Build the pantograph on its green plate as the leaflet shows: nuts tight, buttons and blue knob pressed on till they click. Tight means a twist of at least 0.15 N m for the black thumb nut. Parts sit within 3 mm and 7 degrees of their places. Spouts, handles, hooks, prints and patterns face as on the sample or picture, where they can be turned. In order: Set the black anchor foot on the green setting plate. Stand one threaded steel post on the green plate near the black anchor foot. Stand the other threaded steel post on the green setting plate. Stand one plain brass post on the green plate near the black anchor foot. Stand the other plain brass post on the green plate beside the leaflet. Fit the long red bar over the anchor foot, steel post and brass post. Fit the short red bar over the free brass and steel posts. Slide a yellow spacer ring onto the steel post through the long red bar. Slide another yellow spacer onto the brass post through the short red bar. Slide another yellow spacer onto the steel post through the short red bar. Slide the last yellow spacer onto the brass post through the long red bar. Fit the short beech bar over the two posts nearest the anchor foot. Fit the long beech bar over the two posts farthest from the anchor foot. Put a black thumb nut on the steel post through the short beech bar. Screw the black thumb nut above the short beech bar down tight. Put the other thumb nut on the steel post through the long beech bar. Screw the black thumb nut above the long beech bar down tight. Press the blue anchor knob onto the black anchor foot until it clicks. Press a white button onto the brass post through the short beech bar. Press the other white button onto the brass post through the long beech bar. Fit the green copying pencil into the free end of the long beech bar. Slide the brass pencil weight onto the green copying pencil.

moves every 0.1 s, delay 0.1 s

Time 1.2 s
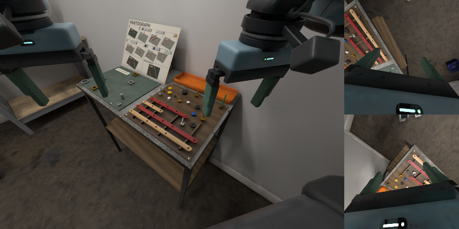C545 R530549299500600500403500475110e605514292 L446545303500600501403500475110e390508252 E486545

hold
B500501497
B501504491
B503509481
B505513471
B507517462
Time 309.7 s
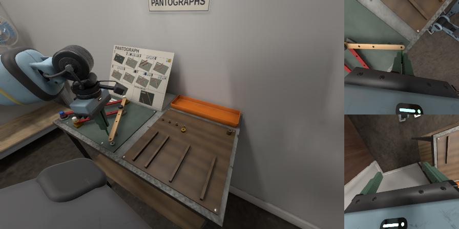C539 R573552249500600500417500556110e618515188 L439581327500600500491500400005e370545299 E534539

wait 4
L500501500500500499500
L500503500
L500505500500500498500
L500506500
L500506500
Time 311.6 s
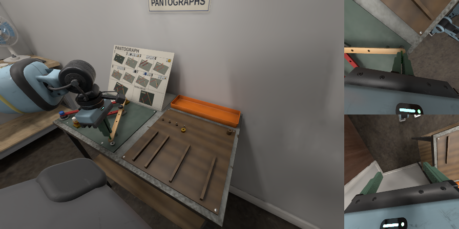C539 R573552249500600500417500556110e617515188 L439591328503600501491501400005e368545296 E534539

L500508500
hold
L500501500
hold
hold
L500500500500500500511
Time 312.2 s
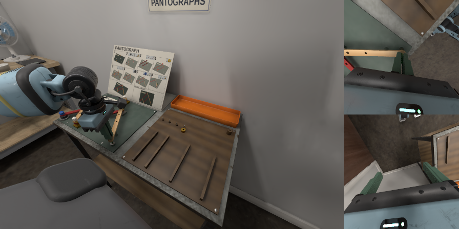C539 R573552249500600500417500556110e617515188 L439594327503600501491501400005e367545295 E534539

hold
hold
hold
hold
hold
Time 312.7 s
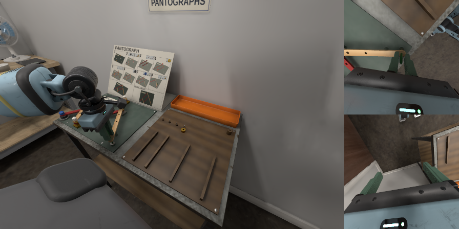C539 R573552249500600500417500556110e617515188 L439594327503600501491501400016e367545295 E534539

L500496500
L501492500500499500500
L506493502500495500500
L512496504500490500500
L526499507500484500500
L538500510499478500518
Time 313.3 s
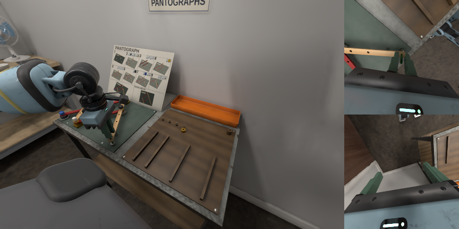C539 R573552249500600500417500556110e618515188 L442591328503600501499501400016e369545298 E534539

L547500512499475500500e539503542
L551500513500476501500
L552499514500476501500
L552501513500475500500
L553500513500475500500
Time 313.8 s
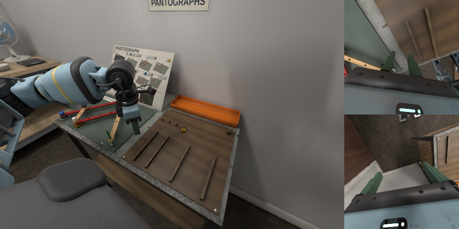C539 R573552249500600500417500556110e617515188 L467591335502600501541500409034e391548319 E534539

L552500513500475500500e551499523
L552500514500475500500e552498519
L551502513500476500500e552499515
L549508512500476500500
L545513512500476500500
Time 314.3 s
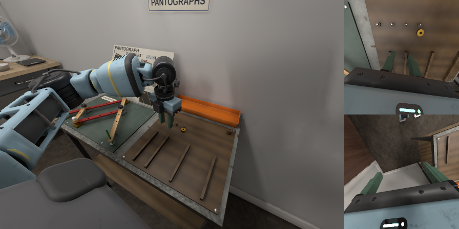C539 R573551249500600500417500556110e617515188 L495591342501600500578500437034e419547331 E534539

L532516509500480501500
L520514505500485500500
L509508503501492499500
hold
L500500500500500500500
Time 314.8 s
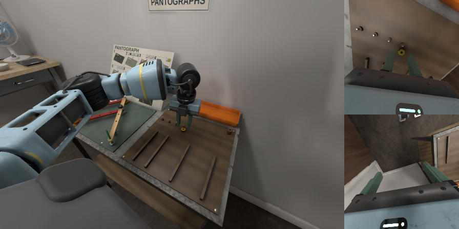C539 R573551249500600500417500556110e617515188 L511598346500600500594500465034e435550332 E534539

hold
hold
hold
hold
L499503500
L499506500
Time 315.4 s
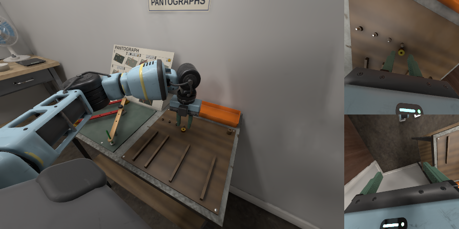C539 R573551249500600500417500556110e617515188 L511598346500600500594500465034e435550332 E534539

L500511500
L500515500
L500514500
L500509500
L500505499
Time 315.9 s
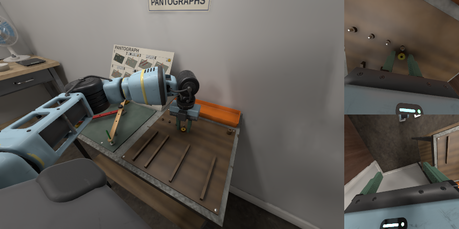C539 R573551249500600500417500556110e617515188 L511604346500600500594500465034e434553332 E534539

hold
L500500500
L500499501500500500466
hold
L500500500
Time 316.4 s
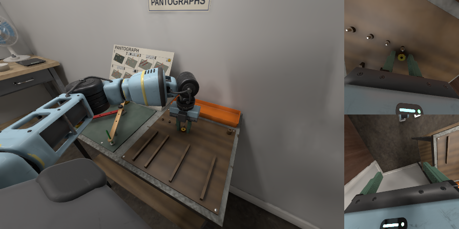C539 R573551249500600500417500556110e617515188 L511605346500600500594500465026e434553332 E534539

hold
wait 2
L500497500
L499491500
L496479499
L492471497
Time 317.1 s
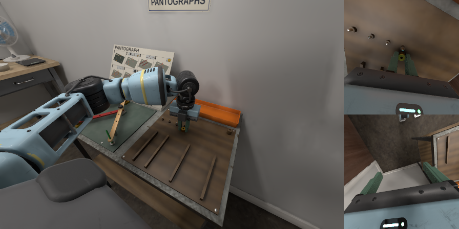C539 R573551249500600500417500556110e617515188 L511603346500600500594500465018e434552332 E534539

L486472495
L481477494
L479480495
L479481494
L478484493
